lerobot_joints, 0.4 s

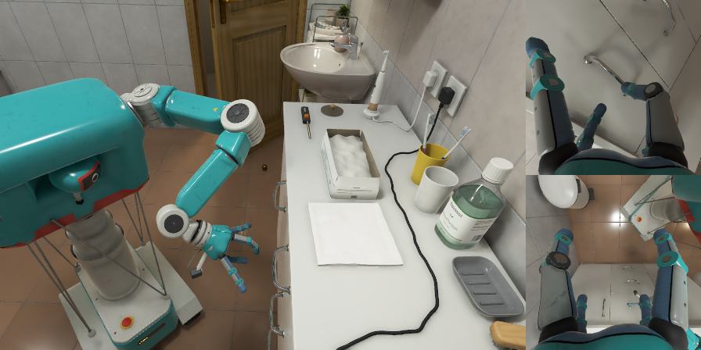R joints 123 72 -68 113 129 -104 -14, 349 -204 1026, 0 0 -100, 0 100 0, 126, tips 0 -73 123, 72 0 123, 0 72 123, -72 0 123. L joints 98 45 -101 112 -132 103 -43, 535 249 752, 58 58 -58, -41 -41 -82, 34, tips 0 24 123, 94 0 111, 0 -24 123, -94 0 110. Torso joints 250. Camera 883 -46 1402, -55 53 -64, 68 73 2
{"right_j1.pos": 122.9, "right_j2.pos": 71.6, "right_j3.pos": -67.8, "right_j4.pos": 113.4, "right_j5.pos": 129.4, "right_j6.pos": -104.2, "right_j7.pos": -14.0, "right_grip.pos": 100, "right_thumb_x.pos": 0.0, "right_thumb_y.pos": -72.6, "right_thumb_z.pos": 123.2, "right_index_x.pos": 72.4, "right_index_y.pos": 0.0, "right_index_z.pos": 123.3, "right_middle_x.pos": 0.0, "right_middle_y.pos": 72.4, "right_middle_z.pos": 123.3, "right_ring_x.pos": -72.4, "right_ring_y.pos": 0.0, "right_ring_z.pos": 123.3, "left_j1.pos": 97.6, "left_j2.pos": 44.6, "left_j3.pos": -100.9, "left_j4.pos": 111.6, "left_j5.pos": -131.9, "left_j6.pos": 102.6, "left_j7.pos": -42.8, "left_grip.pos": 27, "left_thumb_x.pos": 0.0, "left_thumb_y.pos": 23.7, "left_thumb_z.pos": 123.3, "left_index_x.pos": 94.0, "left_index_y.pos": 0.0, "left_index_z.pos": 110.5, "left_middle_x.pos": 0.0, "left_middle_y.pos": -23.8, "left_middle_z.pos": 122.9, "left_ring_x.pos": -94.3, "left_ring_y.pos": 0.0, "left_ring_z.pos": 110.3, "t1.pos": 250.0}

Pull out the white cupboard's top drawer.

{"right_j1.pos": 123.0, "right_j2.pos": 71.6, "right_j3.pos": -67.7, "right_j4.pos": 113.2, "right_j5.pos": 129.5, "right_j6.pos": -104.4, "right_j7.pos": -14.1, "right_grip.pos": 100, "right_thumb_x.pos": 0.0, "right_thumb_y.pos": -72.5, "right_thumb_z.pos": 123.2, "right_index_x.pos": 72.3, "right_index_y.pos": 0.0, "right_index_z.pos": 123.3, "right_middle_x.pos": 0.0, "right_middle_y.pos": 72.3, "right_middle_z.pos": 123.3, "right_ring_x.pos": -72.3, "right_ring_y.pos": 0.0, "right_ring_z.pos": 123.3, "left_j1.pos": 97.7, "left_j2.pos": 44.8, "left_j3.pos": -100.8, "left_j4.pos": 111.8, "left_j5.pos": -131.8, "left_j6.pos": 102.7, "left_j7.pos": -42.8, "left_grip.pos": 27, "left_thumb_x.pos": 0.0, "left_thumb_y.pos": 23.6, "left_thumb_z.pos": 123.1, "left_index_x.pos": 96.6, "left_index_y.pos": 0.0, "left_index_z.pos": 108.0, "left_middle_x.pos": 0.0, "left_middle_y.pos": -24.1, "left_middle_z.pos": 123.0, "left_ring_x.pos": -96.6, "left_ring_y.pos": 0.0, "left_ring_z.pos": 108.0, "t1.pos": 250.0}
